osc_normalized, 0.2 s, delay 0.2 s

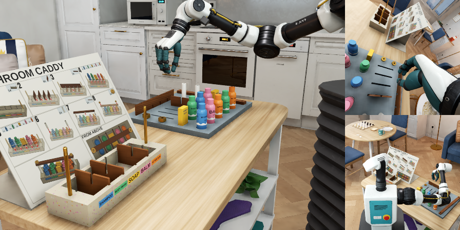R 517 -514 176, 1 1 -100, 88 48 1, 14, tips 15 32 124, 24 61 126, 7 62 125, -10 40 66, -22 39 60. Base. Camera 817 721 429, -23 -92 -32, -97 24 -1

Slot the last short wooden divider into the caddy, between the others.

[-0.063, -0.042, -0.110, -0.001, 0.001, 0.094, 0.71, 0.000, 0.000, 0.000, 0.000, 0.000, 0.000, 0.000, 0.000, 0.000, 0.000, 0.000, 0.000, 0.000, 0.000, 0.000, 0.000, 0.000, 0.000]
